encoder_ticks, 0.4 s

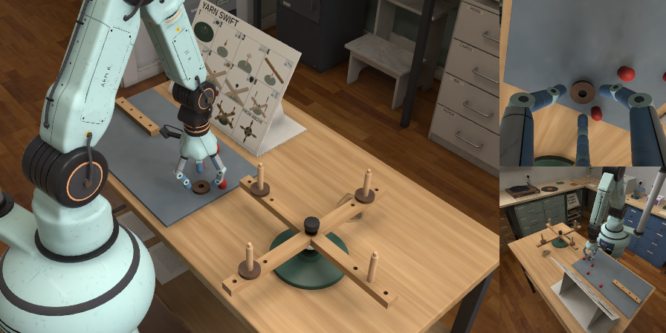R joints 5 24 135 0 17 13, 332 -34 45, -1 0 -100, 95 -32 -1, 57, tips 0 -37 146, 32 18 146, -32 18 146. Torso joints 317. Base. Camera -504 -771 1039, 62 44 -65, 57 -82 -1
2110,2319,3588,2052,2243,2195,57,0,-37,146,32,18,146,-32,18,146,317,0,0,2048

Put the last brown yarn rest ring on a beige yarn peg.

2110,2363,3585,2054,2201,2192,57,0,-37,146,31,18,146,-32,18,146,317,0,0,2048
